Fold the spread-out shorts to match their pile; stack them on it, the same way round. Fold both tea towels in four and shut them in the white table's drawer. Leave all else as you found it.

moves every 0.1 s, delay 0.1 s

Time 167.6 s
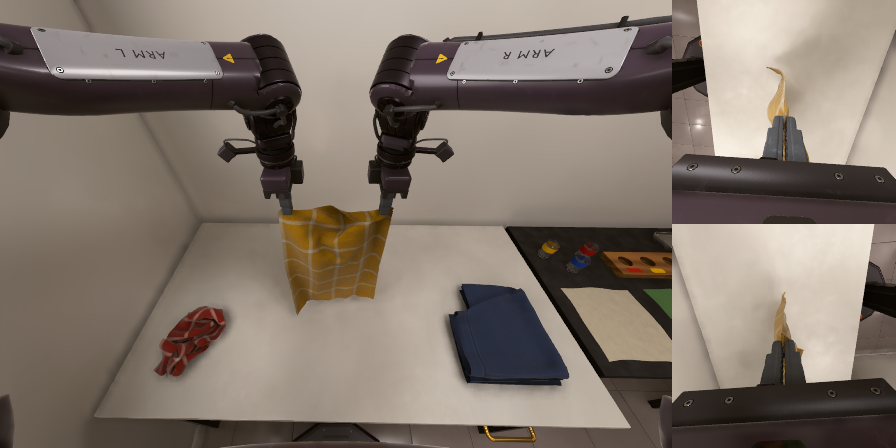C546 R527592350500600500501500400003e575510293 L472592350500600500499500600003e426510291 E500546

R506469493e494482487 L495470493e508481487
R506469493e492482486 L495469493e508484488
R505472494e493487489 L495472493e508487490
R504478495e493490493 L496478495e510488491
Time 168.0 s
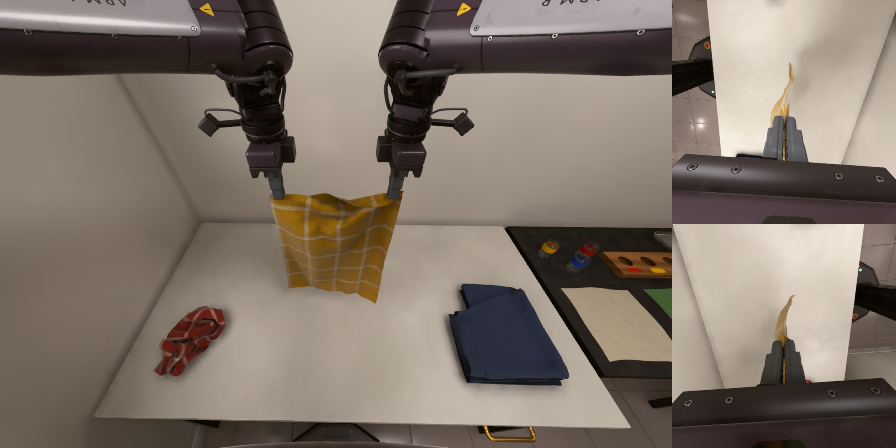C546 R530578348500600500501500400003e574501286 L470578347500600500499500600003e427501284 E500546

R503486497e492492495 L497486497e510490493
R502494498
hold
L500500499
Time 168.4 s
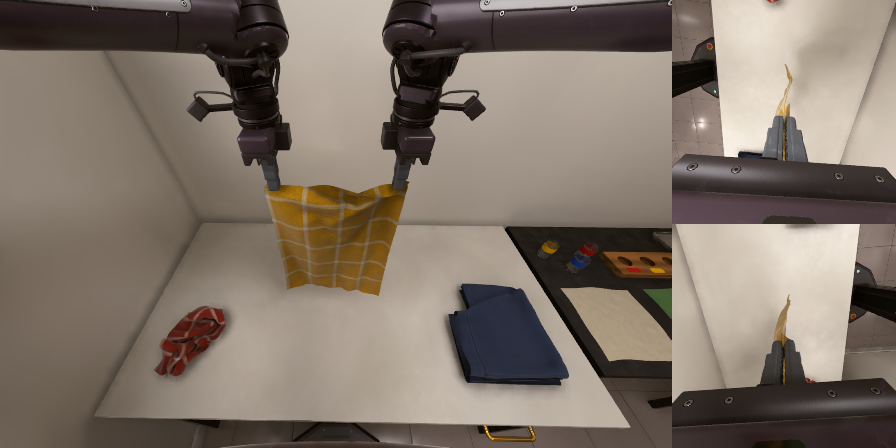C546 R531573347500600500501500400003e573498283 L469574347500600500499500600003e429497281 E500546

R500500499
hold
hold
hold
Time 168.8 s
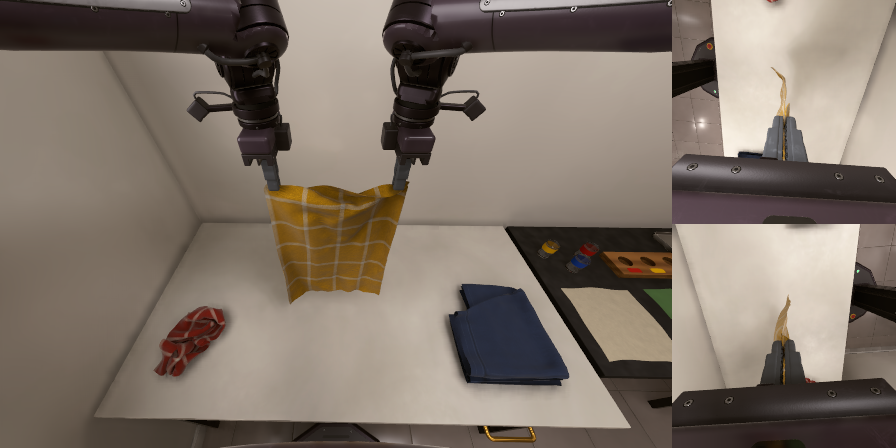C546 R531574347500600500501500400003e573498282 L469574347500600500499500600003e429497280 E500546

hold
hold
hold
hold
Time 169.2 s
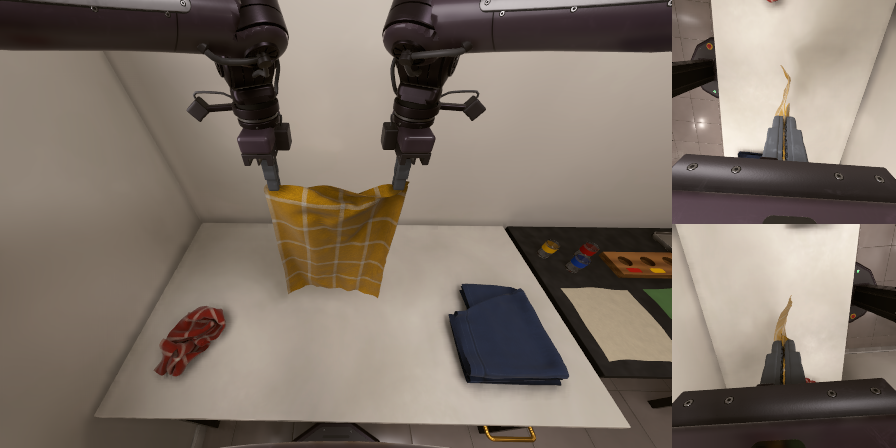C546 R531574347500600500501500400003e573498283 L469574347500600500499500600003e429497280 E500546

hold
hold
hold
hold
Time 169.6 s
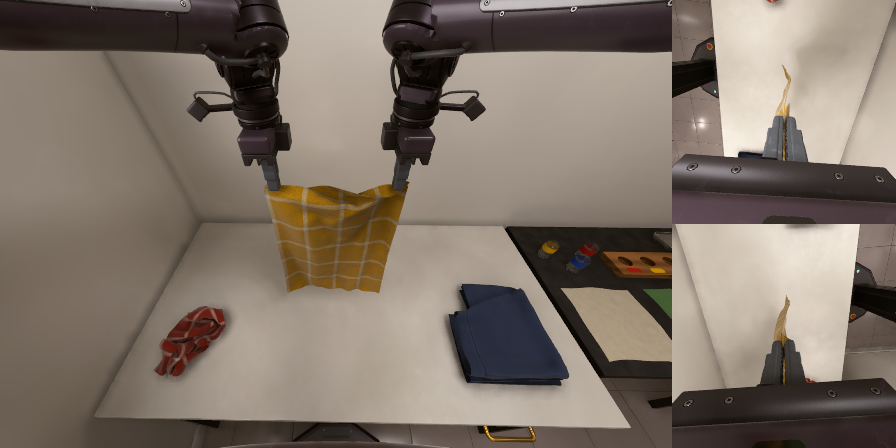C546 R531574347500600500501500400003e573498282 L469574347500600500499500600003e429497280 E500546

hold
hold
hold
hold
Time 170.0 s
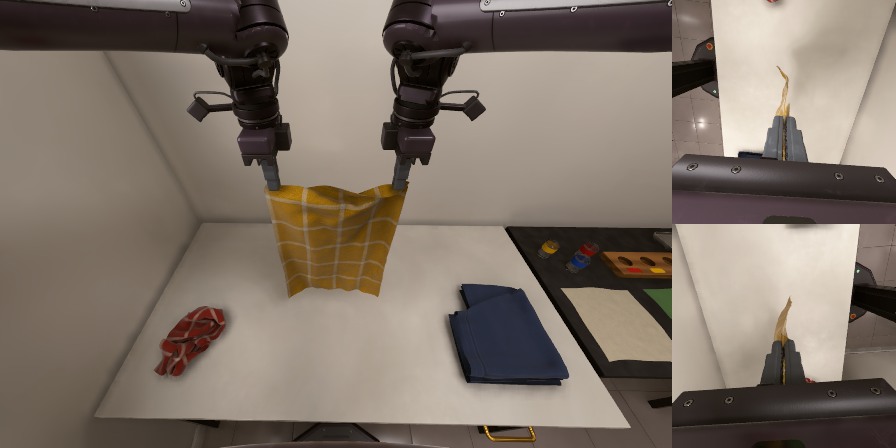C546 R531574347500600500501500400003e573498282 L469574347500600500499500600003e429497280 E500546

hold
hold
hold
hold
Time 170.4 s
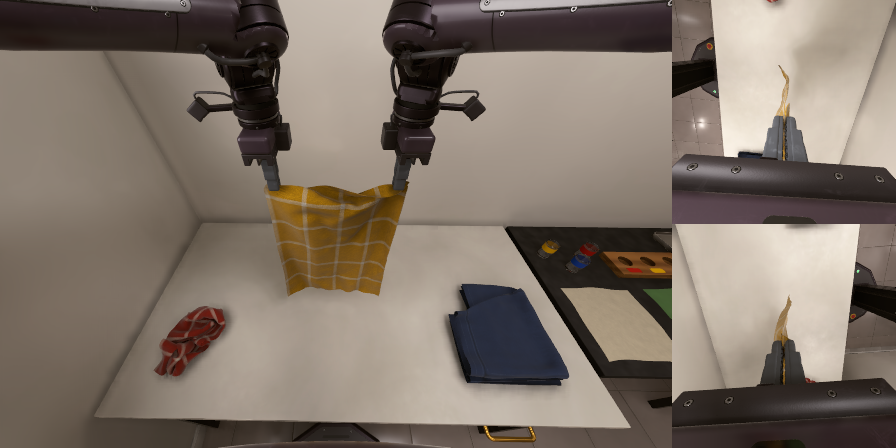C546 R531574347500600500501500400003e573498282 L469574347500600500499500600003e429497280 E500546

hold
hold
hold
hold
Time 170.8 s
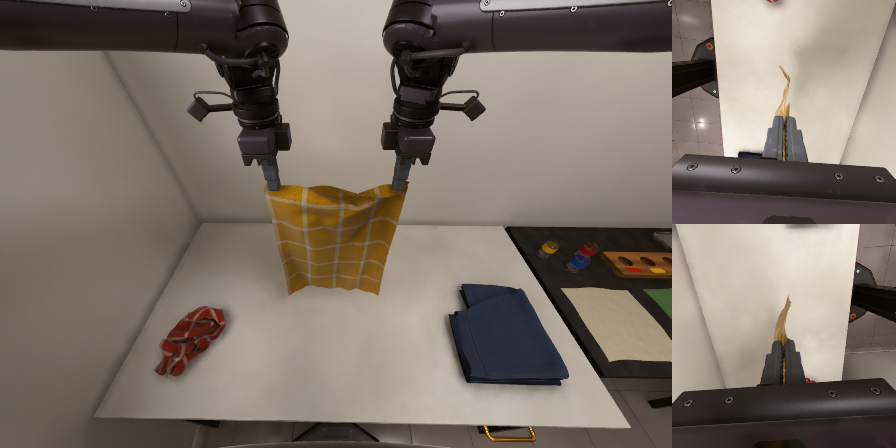C546 R531574347500600500501500400003e573498282 L469574347500600500499500600003e429497280 E500546

hold
hold
hold
hold
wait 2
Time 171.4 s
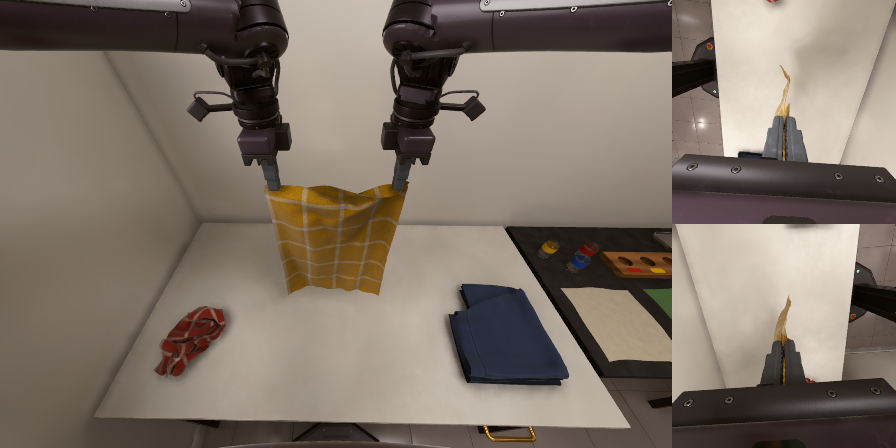C546 R531574347500600500501500400003e573498282 L469574347500600500499500600003e429497280 E500546

hold
hold
R500502494 L499502494
R500505489 L499504489
R501507484 L499507484
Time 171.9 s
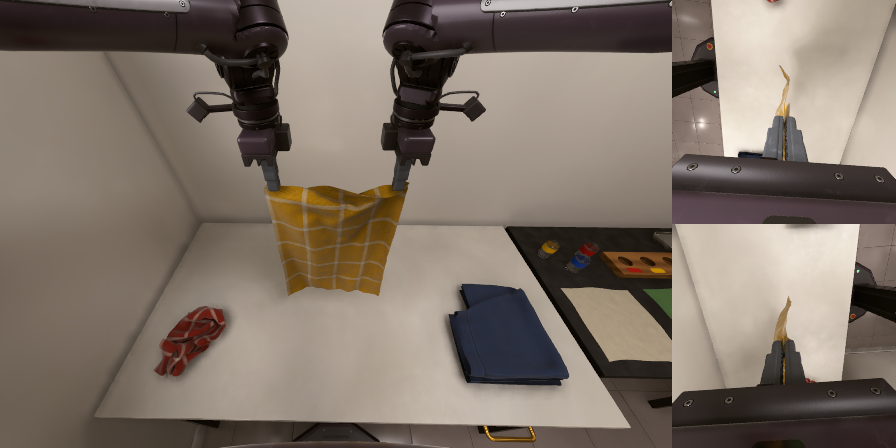C546 R531574347500600500501500400003e574498282 L469574346500600500499500600003e428497280 E500546

R501509480 L498510480
R501511478 L498511478
R501511478 L498511478
R501512479 L498511479
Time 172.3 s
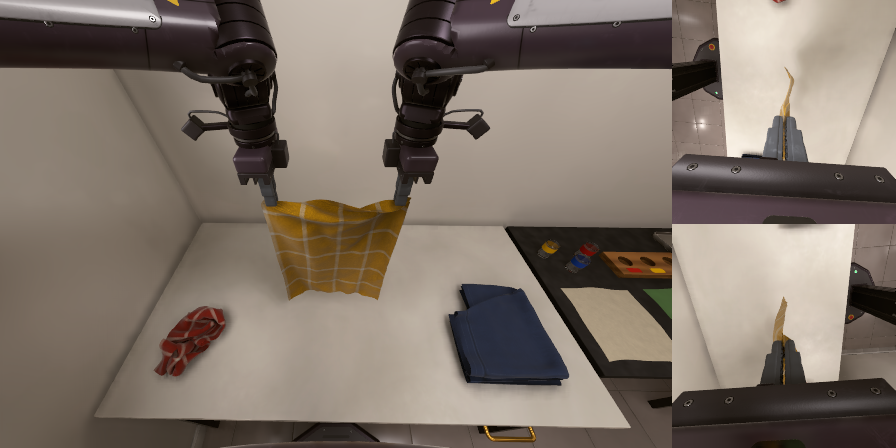C546 R531578339500600500501500400003e580499281 L469578339500600500499500600003e421498278 E500546

R501511479 L498511480
R501511479 L499512479
R501511479e509503497 L499512479
R501512479e508503497 L499511479
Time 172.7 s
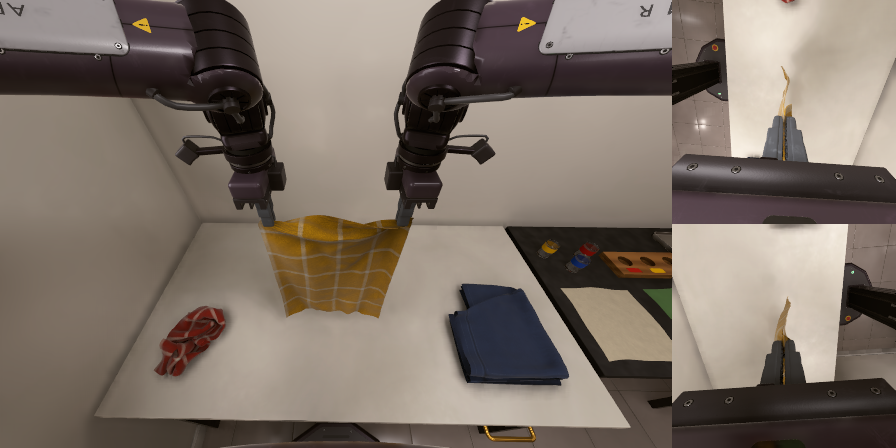C546 R532583332500600500501500400003e587501280 L468583331500600500499500600003e414500277 E500546

R500511479 L499511479
R500511479 L499511479e493502498
R500511479 L499511479e494502498
R500512479 L499511479e494504499
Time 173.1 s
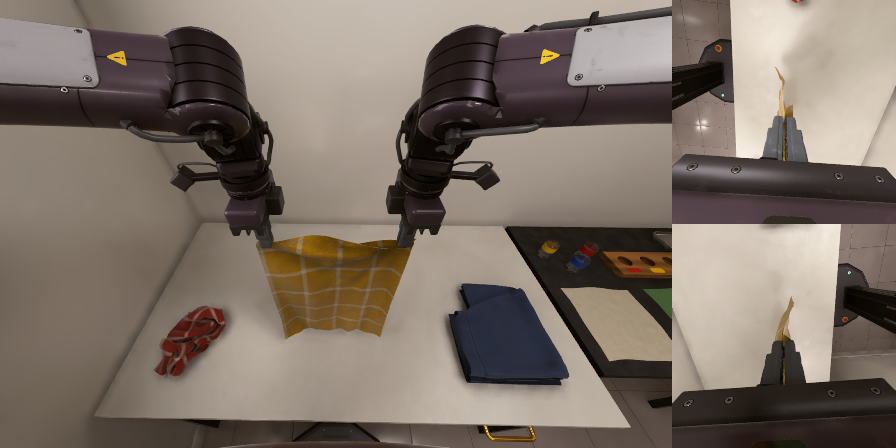C546 R532589322500600500501500400003e592502278 L468589322500600500499500600003e409502275 E500546

R501512480 L500512480
R500512480 L500512480
R500512479 L500512479
R500511479 L500512479
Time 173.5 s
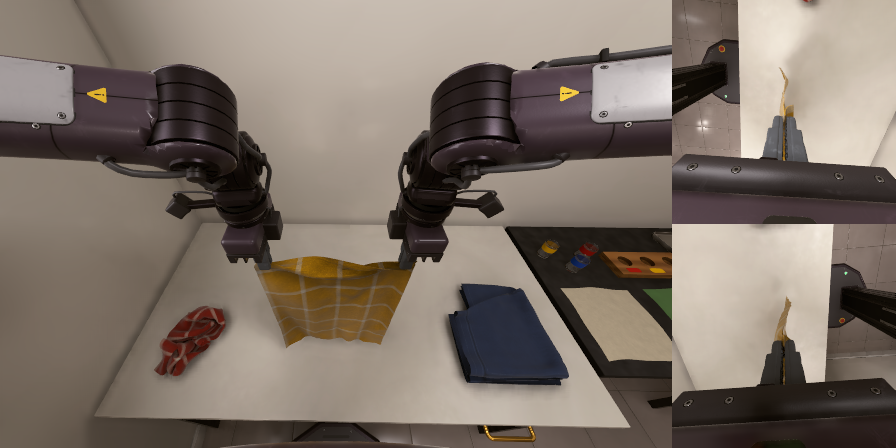C546 R532594314500600500501500400003e596505278 L468594313500600500499500600003e405504274 E500546

R500511479 L500512479
R500512479 L500512479
R500512480e502503500 L500511481
R500509484e501501500 L501509484e500501501
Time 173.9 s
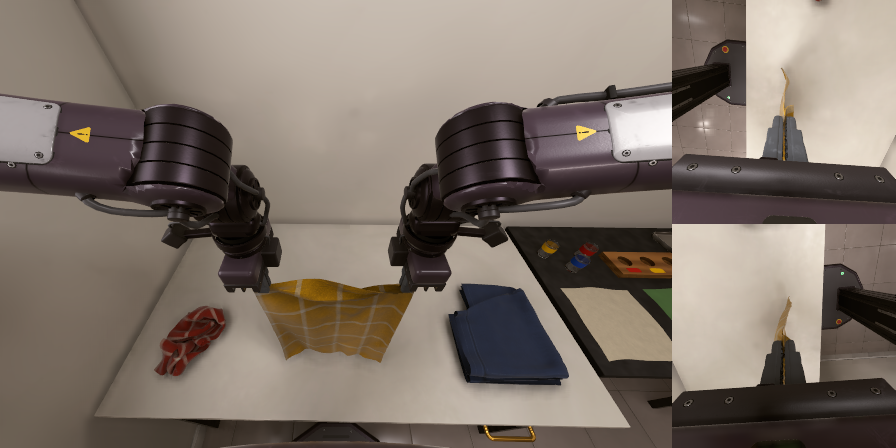C546 R532600305500600500501500400003e599507278 L468600304500600500499500600003e402506274 E500546

R500506488 L500506488
R500503493 L500503493
hold
hold
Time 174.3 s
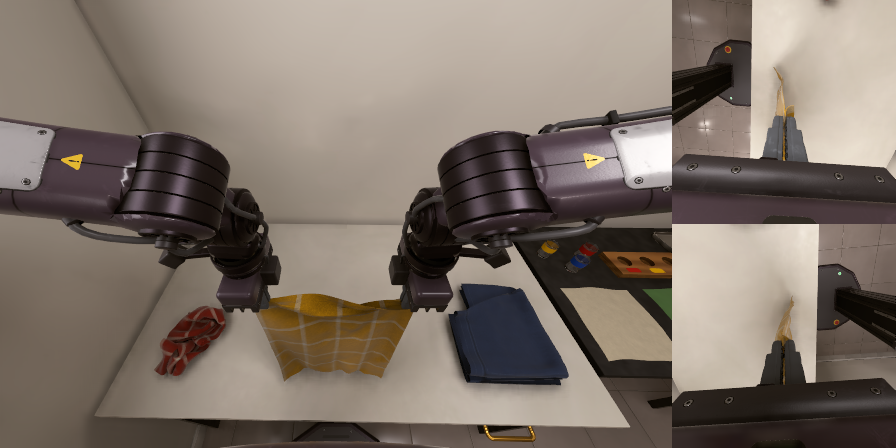C546 R532603300500600500501500400003e599508278 L468603300500600500499500600003e402507274 E500546

hold
hold
hold
hold
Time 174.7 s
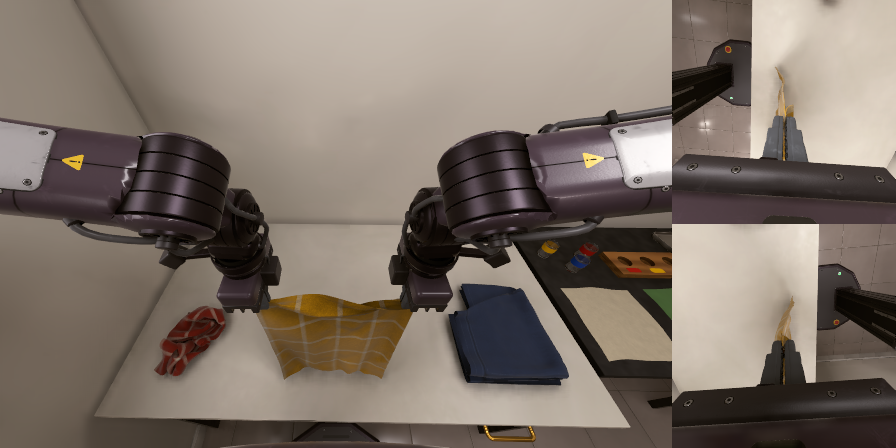C546 R532603300500600500501500400003e599508277 L468603300500600500499500600003e402507274 E500546

hold
hold
hold
hold
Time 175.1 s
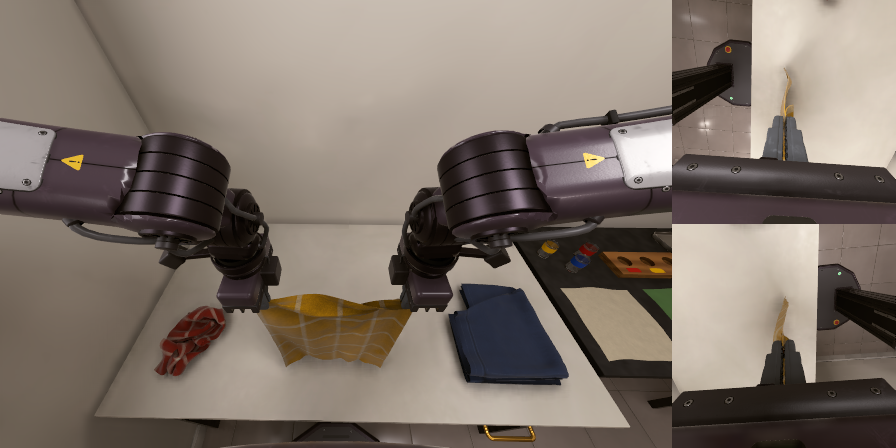C546 R532603300500600500501500400003e599508277 L468603300500600500499500600003e402507274 E500546

R500501498 L500500499
R500505499 L500505499
R500510500 L500510500
R500515503 L500515503
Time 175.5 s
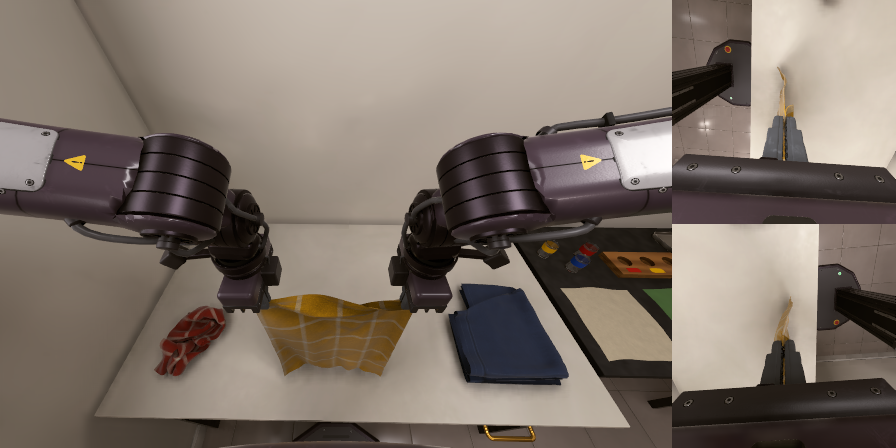C546 R532604300500600500501500400003e599508278 L468604300500600500499500600003e402507275 E500546

R500518506 L500518506
R500517509 L500517508
R500514511 L500514511
R500511514 L500511514
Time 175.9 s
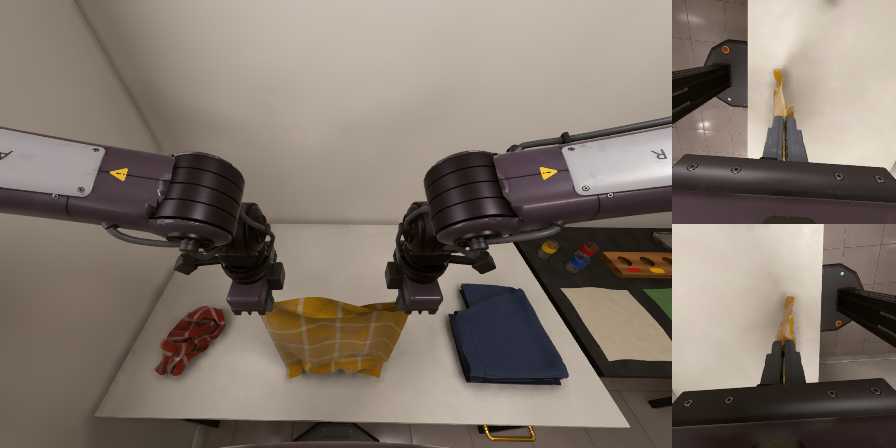C546 R532611303500600500501500400003e597511282 L468612303500600500499500600003e404510279 E500546

R500509517e492503508 L500509517e510502509
R500509520 L500508520
R500509520 L500509520
R500509519 L500510519
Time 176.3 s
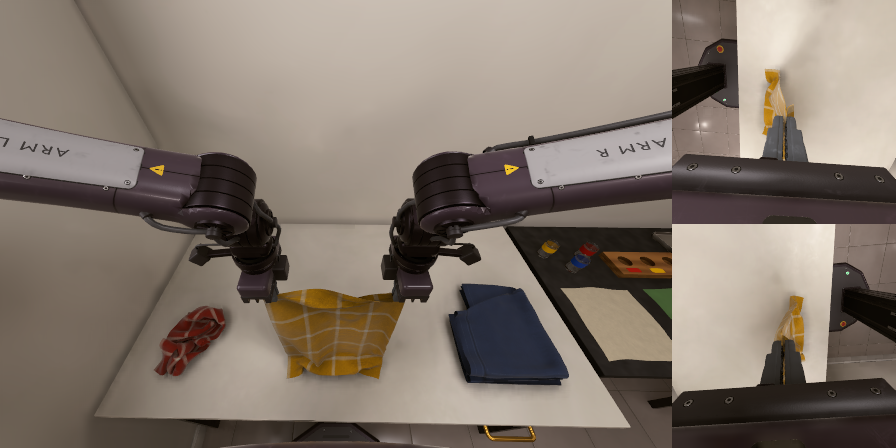C546 R532616311500600500501500400003e594513286 L468616310500600500499500600003e407512283 E500546

R500510517 L500510517e506511512
R500512516 L500511516e503516513
R500511516 L499512516e505515512
R500511515e494512511 L500512516e508511511
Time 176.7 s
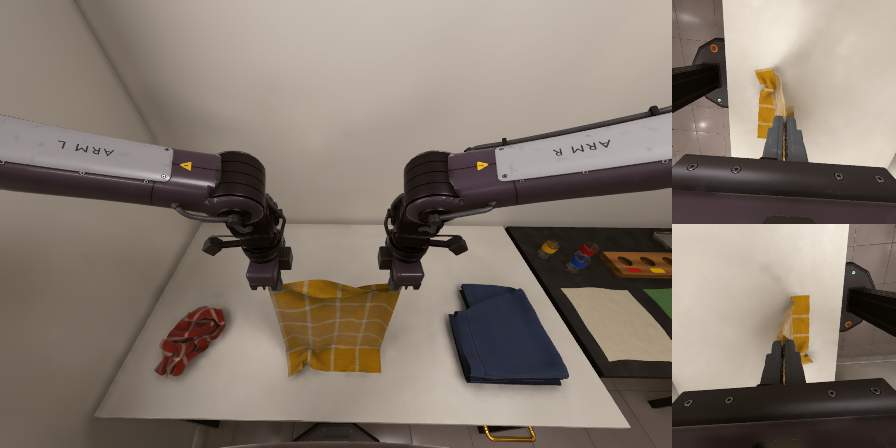C546 R532621319500600500501500400003e591516290 L468621319500600500499500600003e409517288 E500546

R500512515e497517512 L500511515e509509510
R501513515 L500512515e506514511
R501513516 L500513516e505520512
R500513516 L500513515
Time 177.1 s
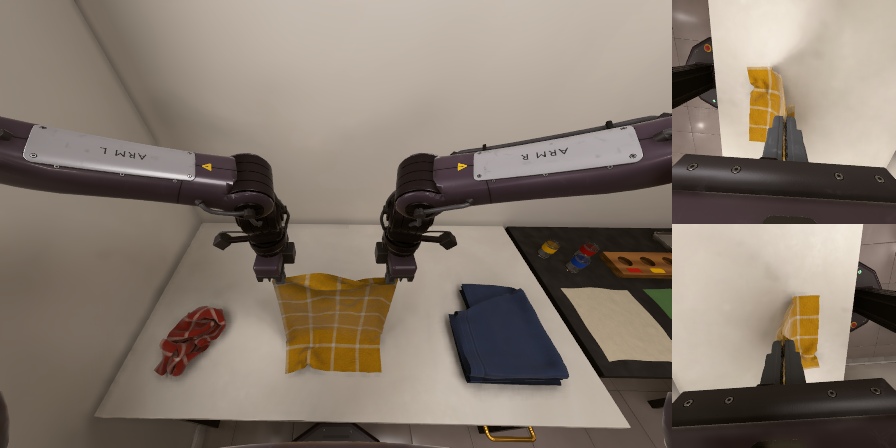C546 R532627327500600500501500400003e589522294 L468627326500600500499500600003e411522292 E500546

R499513515e494515510 L500513515
R500513514e496519510 L500513515
R501514514e493518510 L500514514
R501514515 L500514514e508516509
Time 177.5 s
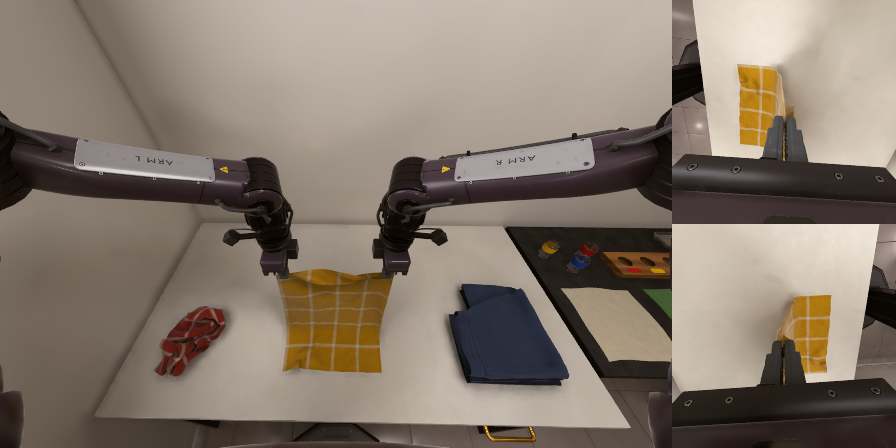C546 R532633334500600499501499400003e587527298 L468633333500600500499500600003e414527296 E500546

R500514515 L500514514e507520510
R500514514 L500514514e508518509
R499515514e491516508 L499515514
R499516513e493521508 L500516514
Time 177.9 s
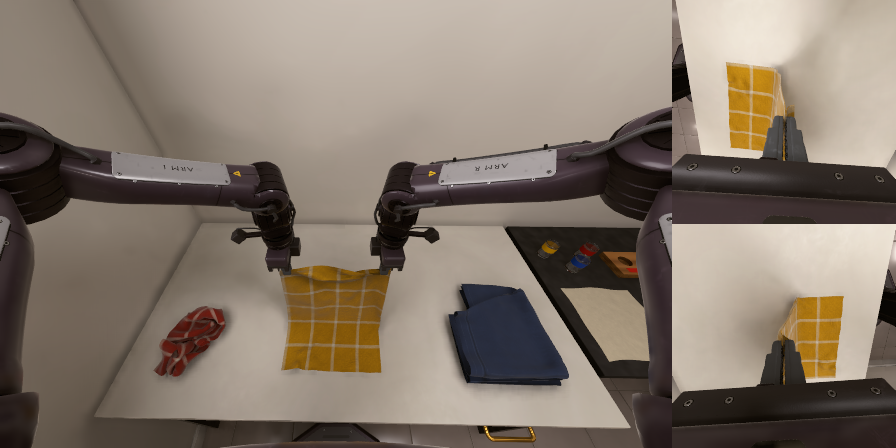C546 R532640341500600500501500400003e583532301 L467640340500600500499500600003e416534299 E500546

R500515513e490519508 L500515514
R501516513 L501516513
R501516512 L500516512e511519507
R500517512 L500517512e511523507
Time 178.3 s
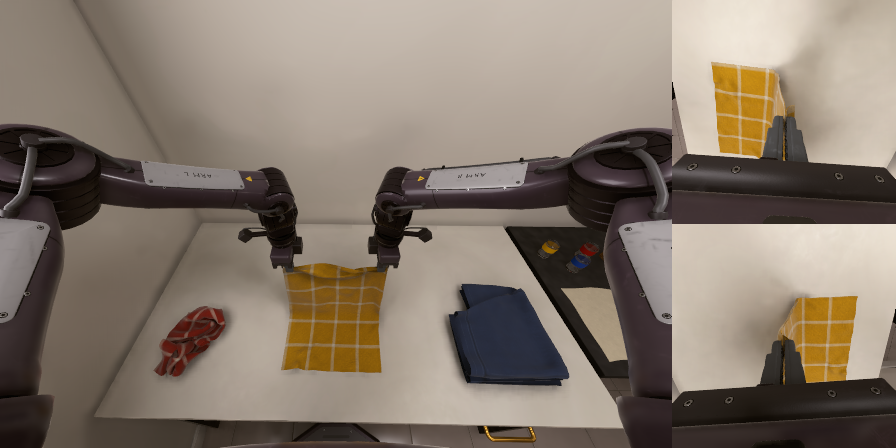C546 R532647348500600500501500400003e580540304 L467647347500600500499500600003e421539302 E500546

R500517513 L499517512e511520506
R500517512e488520505 L499517512
R500517511e490523505 L500517511
R500514508 L500514508
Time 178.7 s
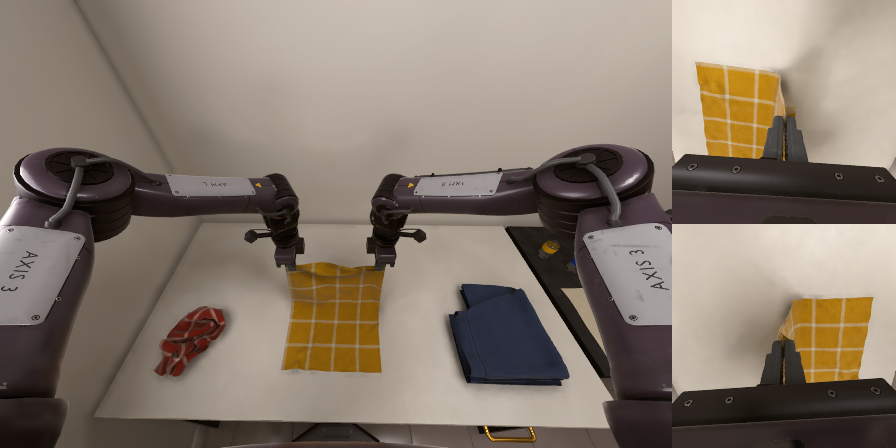C546 R532654353500600499501499400003e576545306 L467654353501600500499500600003e424546304 E500546

R501510505 L501509506
R500505501 L500505501
L500500499
R500498499
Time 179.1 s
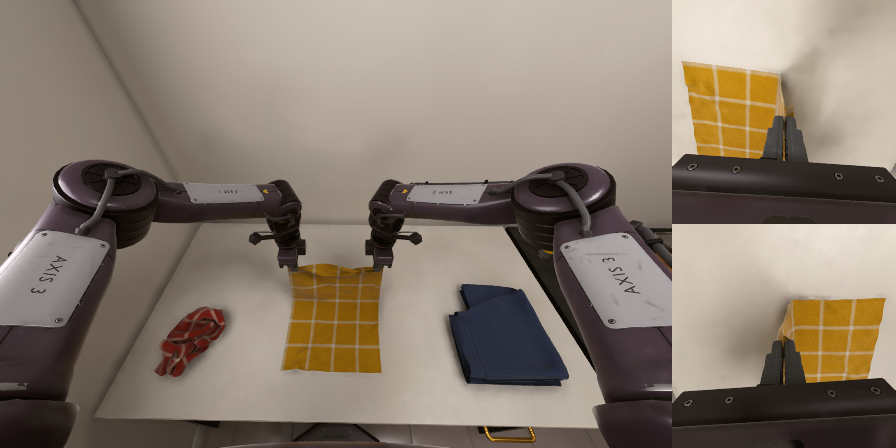C546 R532661356500600500501500400003e573551306 L467660356500600500499500600003e428550305 E500546

hold
hold
hold
hold
hold
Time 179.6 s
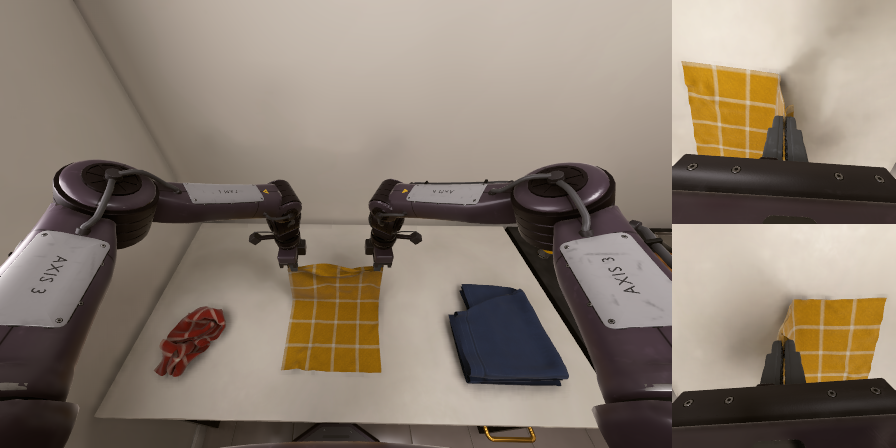C546 R532660357500600500501500400003e573551307 L467660356500600500499500600003e428550305 E500546

hold
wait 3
R500501495501500500500 L499501496501500500500
R499503490502500500500 L498502492502501500500
R499504486504501500500 L498504486503501500500
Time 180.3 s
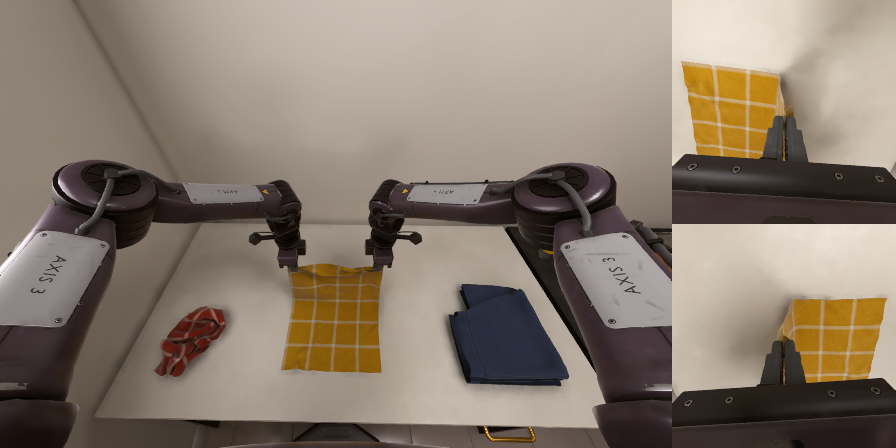C546 R532661356500600500501500400003e573551306 L467661356500600501499499600003e427550305 E500546

R498505483505501500500 L498505484505500500500
R499506482505500500500 L498507483505500500500
R499507482504500500500 L498507483504501500500
R499508483504501500500 L498508483504501500500
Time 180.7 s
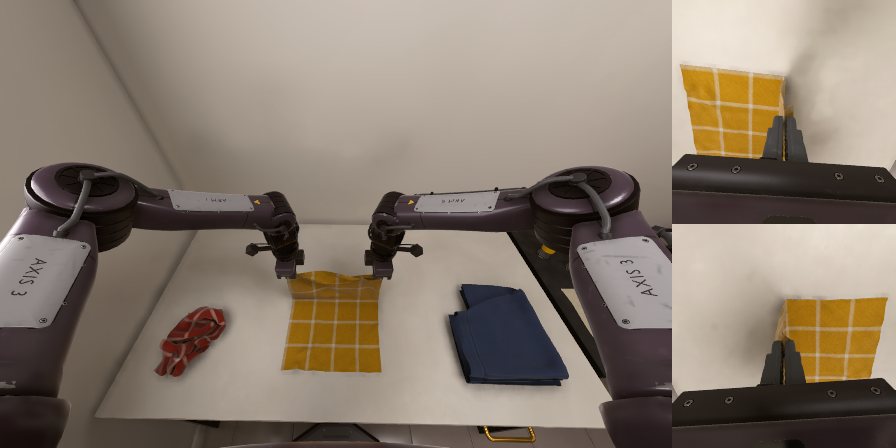C546 R531663350500600507500507400003e579552305 L467663350500600507499493600003e421550303 E500546

R499509483505501500500 L498508484505501500500e488507496
R499509483505501500500 L498508485505500500500e487511495
R499508483505501500500e509513496 L499508485505500500500e488513495
R499508484505500500500e508513496 L499509484505501500500e489514495
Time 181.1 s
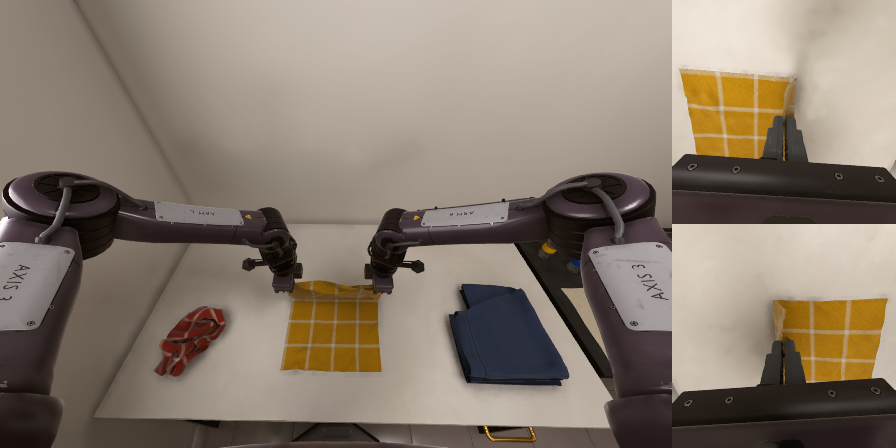C546 R531666343500599514499514401003e583553304 L466666343500599514500486599003e415552301 E500546

R500509484505500500500 L499509485505501500500e489515494
R500510484504500500500 L498510485504500500500
R499510485504500500500 L499510486505500500500
R500511485505500500500 L499511486505500500500
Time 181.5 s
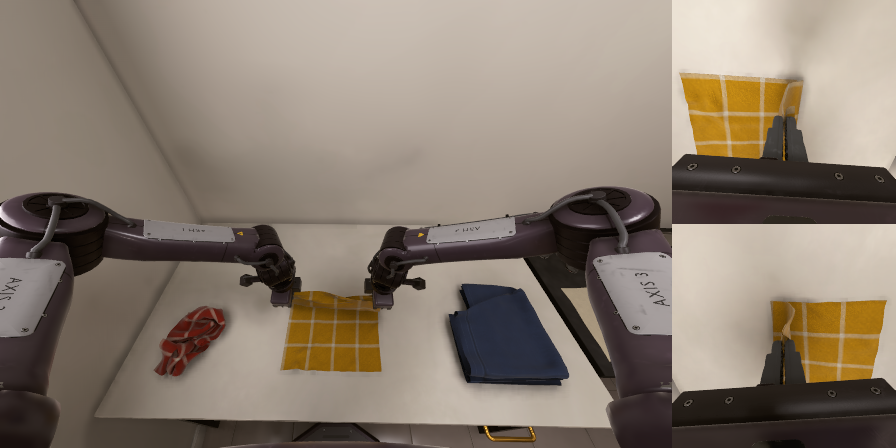C546 R530671337500598521499521402003e587557302 L465671337500598521501479598003e410558298 E500546

R500511485505500500500 L499511486505500500500
R500512485505500500500 L499512486505500500500
R499512485505500500500e502514497 L499512486504500500500
R500512486504500500500e505518495 L499512486504500500500e496513495
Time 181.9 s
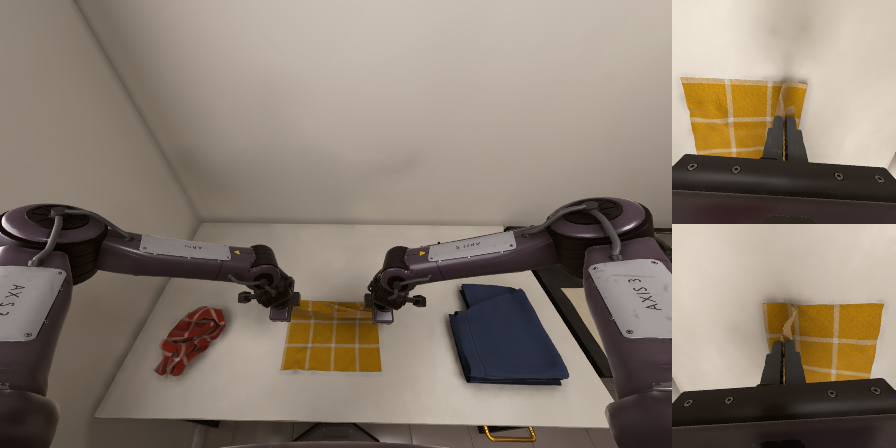C546 R530676330500596527499527404003e588561302 L465676332500596528501472596003e408562297 E500546

R500512486504500499500e503517495 L500512487505500500500e494517494
R500512486505500500500 L499512487505500500500e495516493
R499512486505500500500e501516495 L499512487505500500500
R499512486505500500500e505519493 L499512486505500500500e496514493
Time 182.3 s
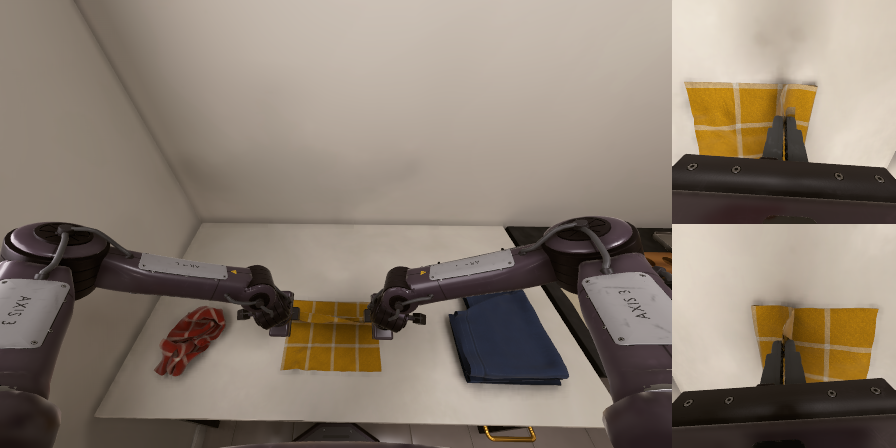C546 R530682325500594534499534406003e589568300 L465682326500594534501466594003e405568294 E500546

R500512486505500500500e503516494 L499512487505500500500e494517491
R500512487505500500500e500512496 L499512488505500499500e495514492
R499512487505500500500e501514495 L499512488505500499500e496514492
R500512486506500500500e502516492 L499512487505500500500e496516491
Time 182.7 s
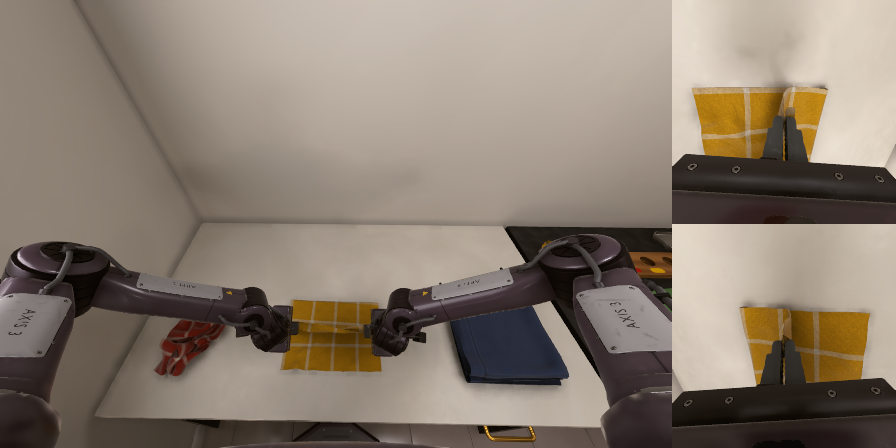C546 R530687319500591540499540409003e591575297 L464687321500591541501459591003e403574291 E500546

R500512486506500500500e500514494 L500512487506500500500e496516490
R500512487505500500500e498513495 L500512488506500500500e498515491
R500513488505500500500e497513495 L500513489505501500500e499515492
R500513488505500500500e494511498 L500513489505501500500e501514493
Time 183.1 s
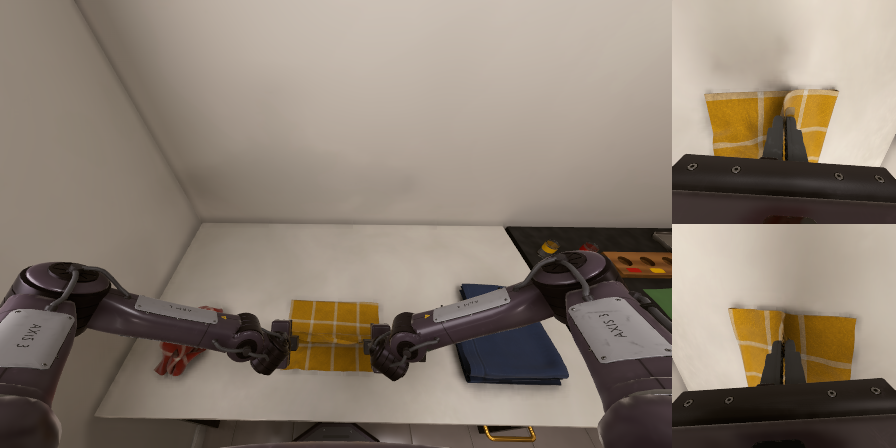C546 R530692314501588547499547412003e591581294 L464692316500588547500453588003e401581287 E500546

R500514488505500500500e492511498 L499514489505500500500e503514494
R499514489505500500500e492512498 L499514489505500499500e505514495
R499514489505499500500e489511499 L500513490505500499500e506514495
R500511491504499500500e488508501 L500511492504500500500e505513496
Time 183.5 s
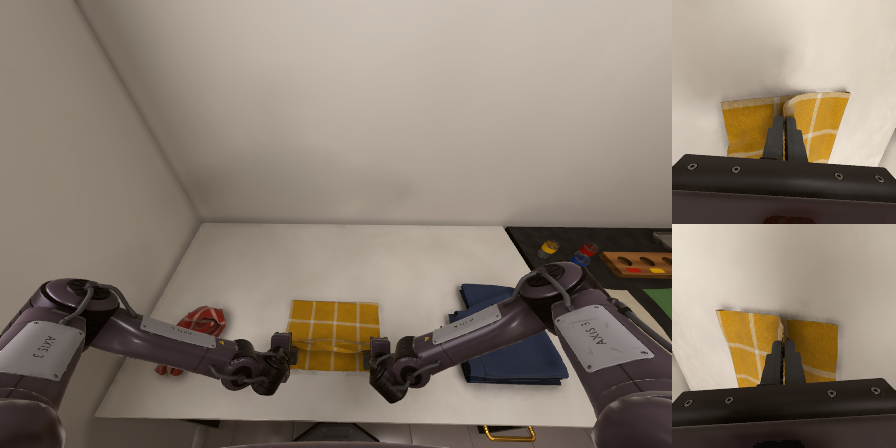C546 R530699309501584554499554416003e588587293 L464700312501584554501446584003e403587284 E500546

R500507494503500500500e490505502 L500508495503500500500e504510497
R500504497 L500504497
hold
hold
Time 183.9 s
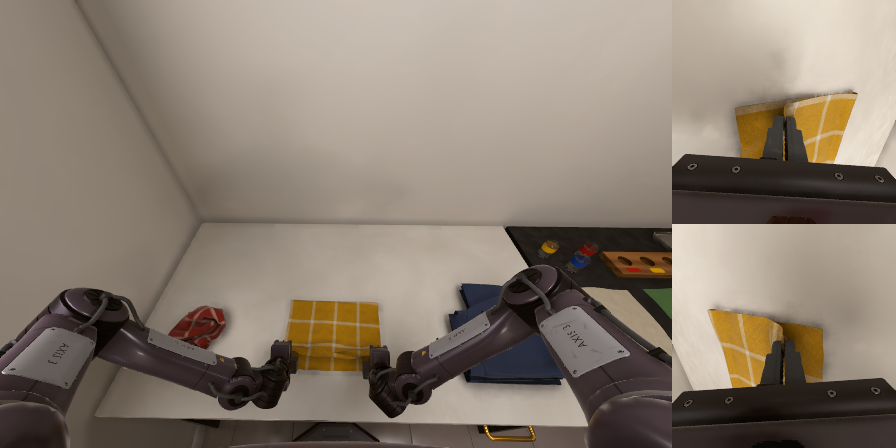C546 R530703307501582558499558418003e584589294 L464703310501582557501443582003e404591283 E500546

hold
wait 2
R500499500 L500499496
R499500501 L500500494e498503495
hold
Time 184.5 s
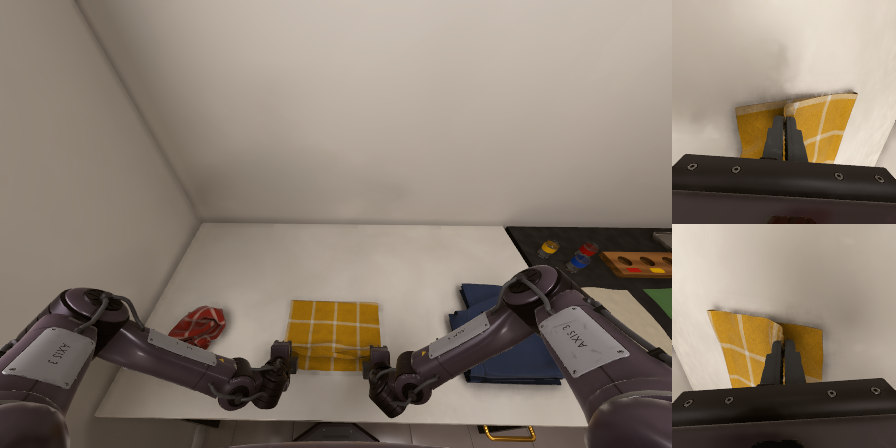C546 R530703307501582557499557418003e584589294 L464703309501582557501443582003e404591283 E500546

hold
R500499499
hold
hold
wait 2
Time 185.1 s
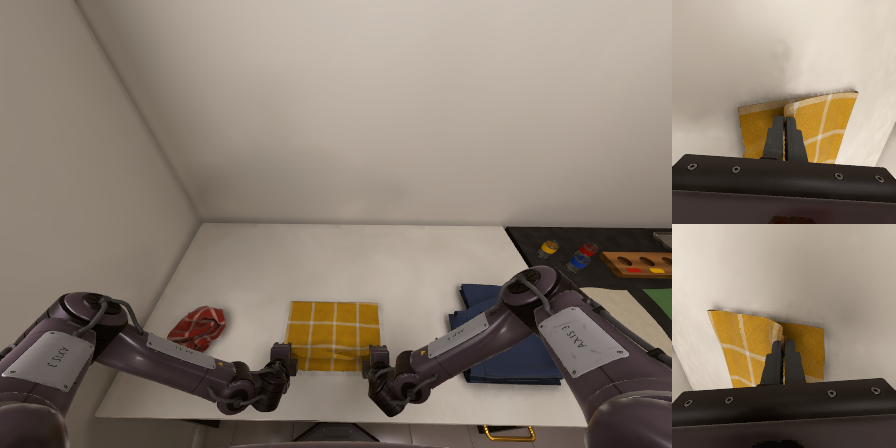C546 R529704307501582557499557418003e584589294 L464704308501582557501443582003e404592282 E500546

R501500500
hold
L500499499
hold
R500499499
R500499497498500500522 L500500497499500500522
R500500494496500500500 L500500493496500500500
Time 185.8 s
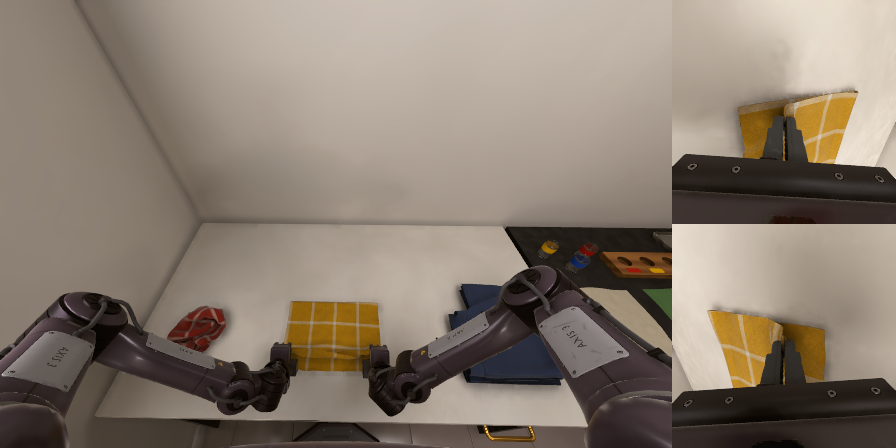C546 R529704307501582557499557418003e584589294 L464704308501582557501443582003e404592282 E500546

R500501489492500500500 L500501488491500501500
R499502484488500500500 L500501484487500501500
R500501483486500501500 L500501482486500500500
R501501482487500501500 L499502481487500500500
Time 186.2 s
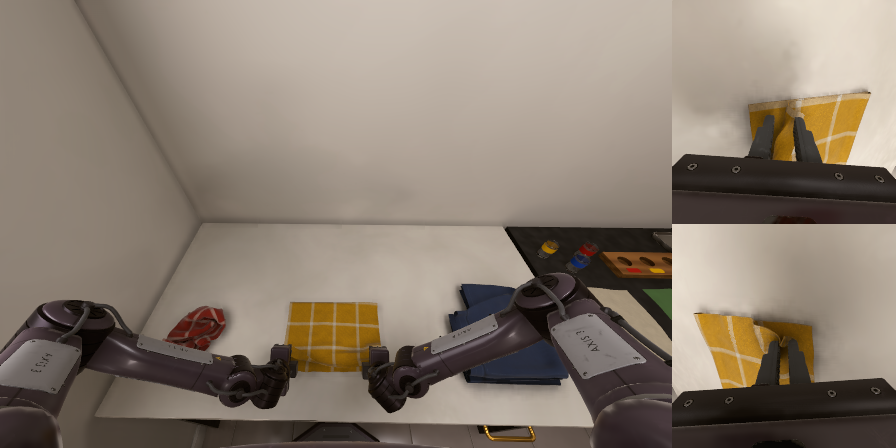C546 R529704303501588547499547412017e589591290 L464704304500588547501453588025e400592278 E500546

R500501481489500500500 L499501481489500500500
R499502481491500500500 L499501480491500500500
R499502482492500500500 L499501480492500501500
R499501483492500500500 L500501482492500500500
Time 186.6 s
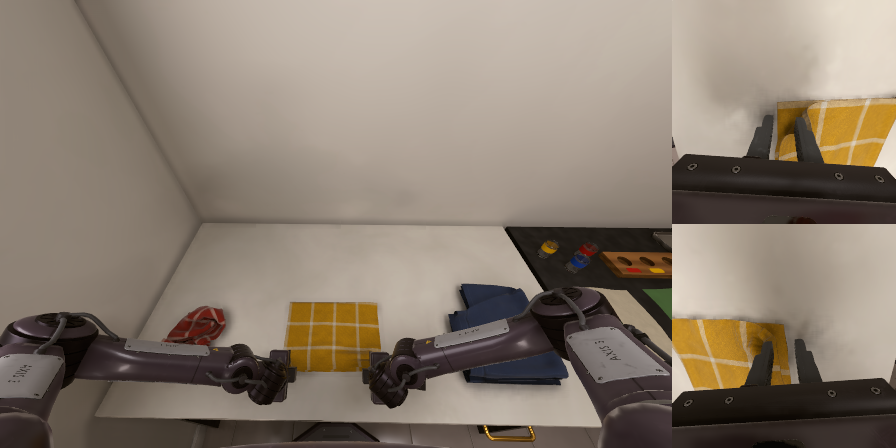C546 R529705295500595531499531405025e593592286 L463705296501595531501469595025e397593274 E500546

R500500486493500500500e500502499 L500500486493500500500
R500499491494500500500e499500501 L499499491494500500500
R501497494496500500500e500499501 L499497494496500500500
R501495495497500500500 L499496495497500500500
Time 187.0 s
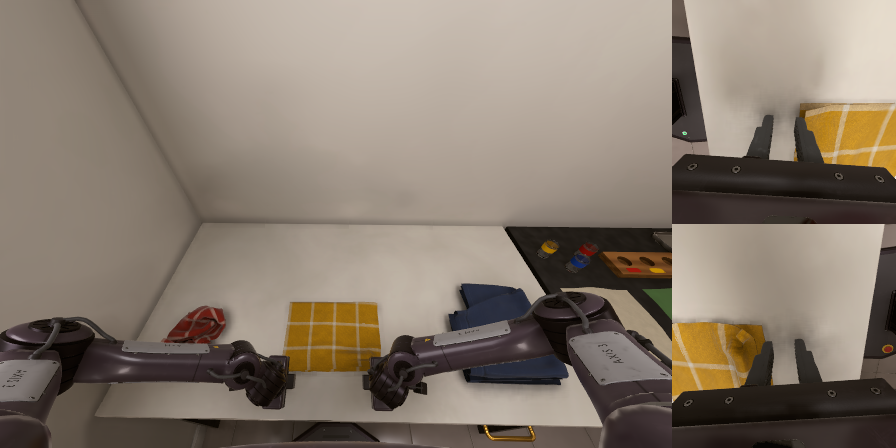C546 R529705290500598521499521402025e594593286 L463705290501598521501479598025e396594273 E500546

R502493495497500500500 L499493496497500500500
R502490496497500500500 L499490496498500501500
R503488496498500500500 L498488496498500501500
R502486496498500500500 L498486497497500500500
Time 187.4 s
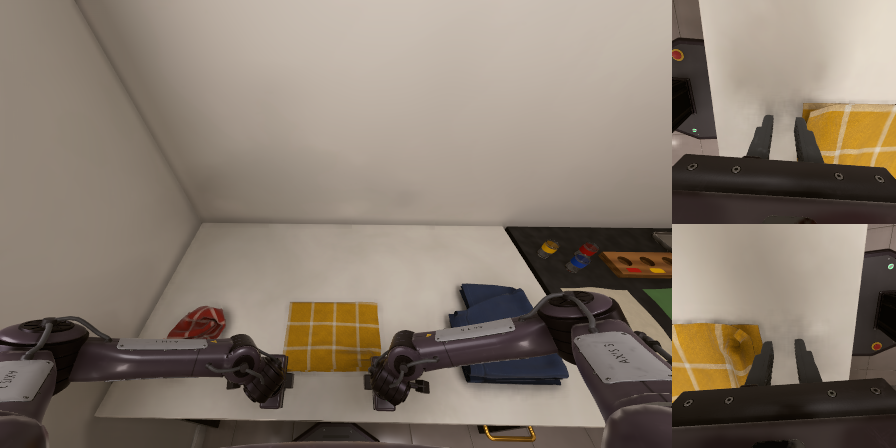C546 R530702288500599516499516401025e596592285 L463702288500599517501483599025e395593272 E500546

R503484496497500500500 L498484498497500500500e496492503
R504482497497500500500 L498482497498500500500e496491503
R505481497498500500500 L497480498498500500500
R505480497498500500500 L497479498497500500500
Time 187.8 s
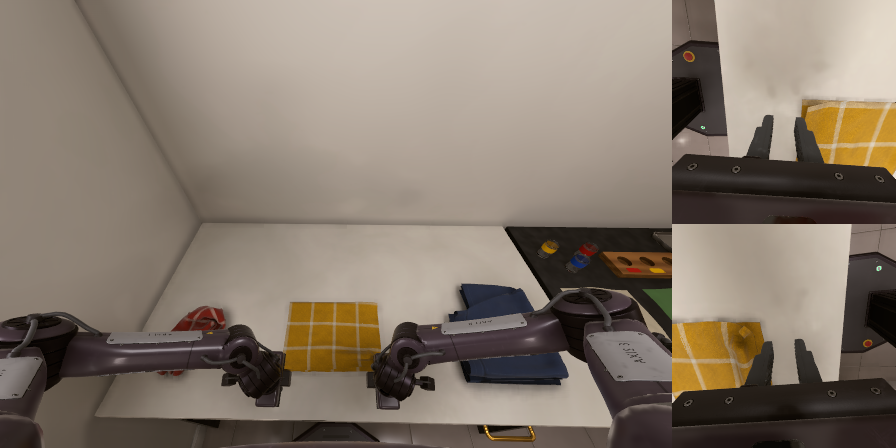C546 R531696287500599513499513401025e599589285 L462696287500599513501487599025e393590272 E500546

R504481498498501500500 L497481498
R503484499498501500500 L498485498498500500500
R502489499 L498490499
hold
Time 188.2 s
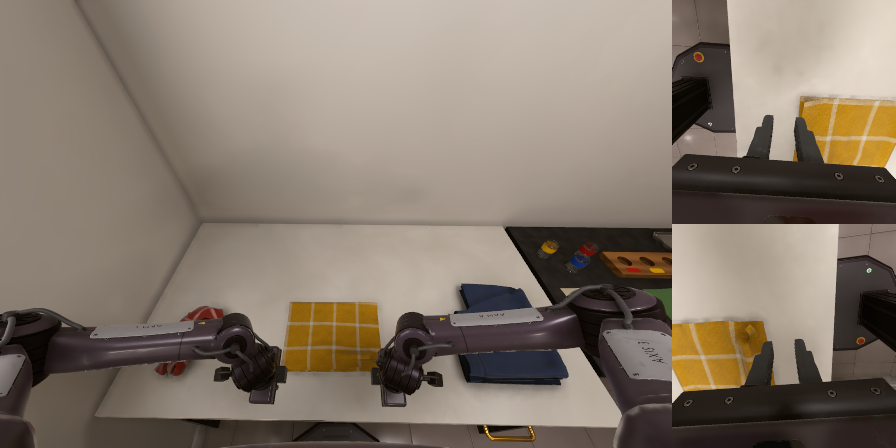C546 R533687286500600509499509400025e602586285 L460687287501600509501491600025e391586272 E500546

L500499499
R500500499
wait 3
L501500499
hold
